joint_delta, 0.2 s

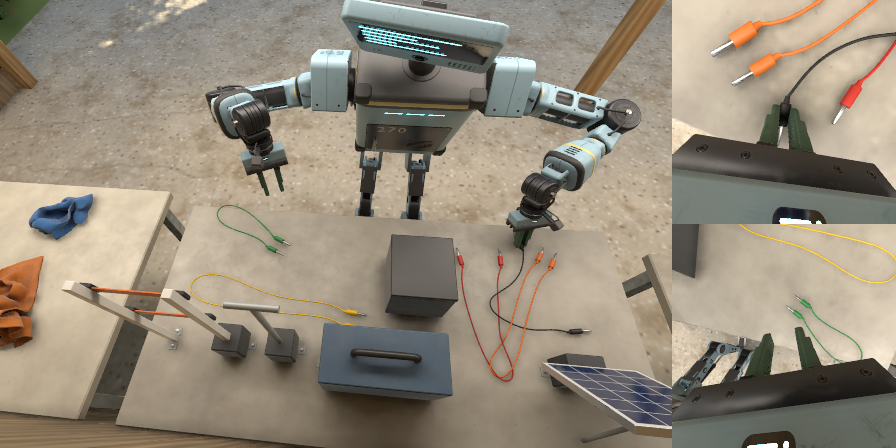R joints 50 79 3 130 95 -99 18, 387 -381 231, 31 15 -94, 42 -91 0, 31. L joints 54 84 -51 135 51 -72 72, 386 383 15, 34 9 -93, 27 -96 0, 14. Torso joints 424. Base. Camera 932 -137 997, -50 -7 -86, -9 100 -2

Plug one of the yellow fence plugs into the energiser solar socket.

R505500495500500500500500 L500497499496499500498486 B500500500
